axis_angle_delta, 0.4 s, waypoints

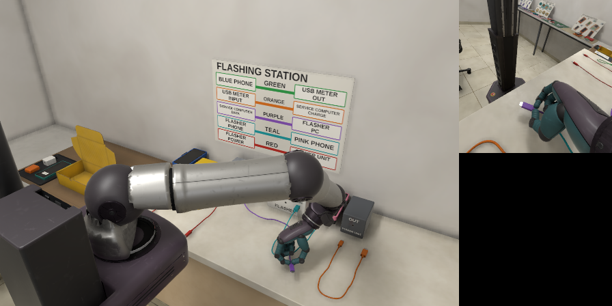R 436 -214 957, -30 -19 -93, -48 88 -3, 0, tips 18 39 106, 19 54 108, 6 45 64, -10 42 57, -22 41 52. Base. Camera -258 -480 1723, 73 50 -47, 56 -83 -2

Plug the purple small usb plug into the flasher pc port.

position: -2.6 4.4 0.4; rotation: 0.03 0.03 1.00 27.2; thumb: 0.0 0.3 -0.2; index: 0.0 -0.4 -0.3; middle: 0.0 0.0 0.0; ring: 0.0 0.0 0.0; little: 0.0 0.0 0.0
